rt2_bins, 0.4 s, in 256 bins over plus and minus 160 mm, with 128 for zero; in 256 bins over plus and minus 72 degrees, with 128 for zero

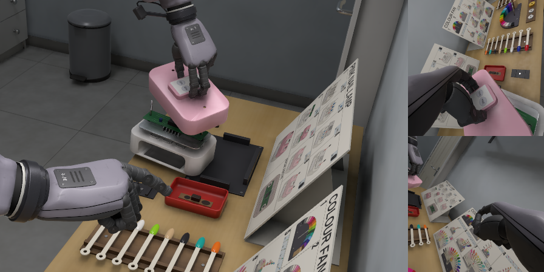R 329 -200 293, 35 33 -88, 64 60 48, 0, tips 32 78 95, 26 110 122, 5 41 64, -11 37 59, -27 36 54. L 227 346 217, -5 27 -96, -77 60 21, 46, tips 15 -17 125, 23 -77 125, 5 -77 126, -12 -42 56, -28 -39 51. Base. Camera 540 -684 759, -21 82 -53, 95 30 10

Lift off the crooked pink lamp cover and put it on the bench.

0 128 128 128 128 128 128 255 128 128 128 128 128 128 128 128 128 128 128 128 128 128 128 133 146 135 105 124 135 173 128 128 128 128 128 128 128 128 128 128 128 128 128 128 128 128 128 128
